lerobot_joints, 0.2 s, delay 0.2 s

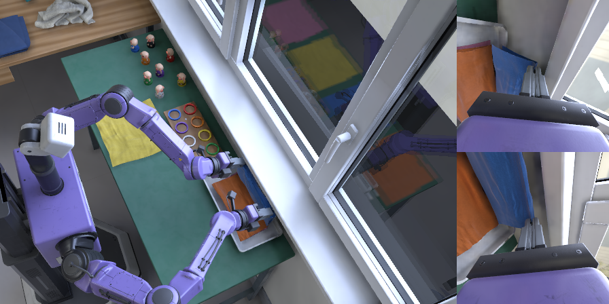R joints 120 52 53 102 28 43 -21, 696 -253 877, 89 6 -45, 45 3 89, 2. L joints 126 -7 46 79 -99 -61 35, 683 -40 882, 89 6 -45, 45 4 89, 3. Torso joints 556. Base. Camera 167 -734 2410, 28 42 -86, 92 -38 11
{"right_j1.pos": 119.7, "right_j2.pos": 52.1, "right_j3.pos": 53.1, "right_j4.pos": 101.8, "right_j5.pos": 28.1, "right_j6.pos": 42.7, "right_j7.pos": -20.5, "right_grip.pos": 3, "left_j1.pos": 125.8, "left_j2.pos": -7.2, "left_j3.pos": 45.7, "left_j4.pos": 78.9, "left_j5.pos": -99.0, "left_j6.pos": -61.1, "left_j7.pos": 35.2, "left_grip.pos": 3, "t1.pos": 555.7, "forward.pos": 0.0, "left.pos": 0.0, "turn_left.pos": 0.0}

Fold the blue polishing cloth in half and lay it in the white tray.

{"right_j1.pos": 117.7, "right_j2.pos": 50.6, "right_j3.pos": 53.5, "right_j4.pos": 99.6, "right_j5.pos": 27.1, "right_j6.pos": 41.8, "right_j7.pos": -18.9, "right_grip.pos": 0, "left_j1.pos": 123.6, "left_j2.pos": -7.6, "left_j3.pos": 44.9, "left_j4.pos": 76.7, "left_j5.pos": -100.5, "left_j6.pos": -60.4, "left_j7.pos": 34.7, "left_grip.pos": 4, "t1.pos": 555.9, "forward.pos": 0.0, "left.pos": 0.0, "turn_left.pos": 0.0}
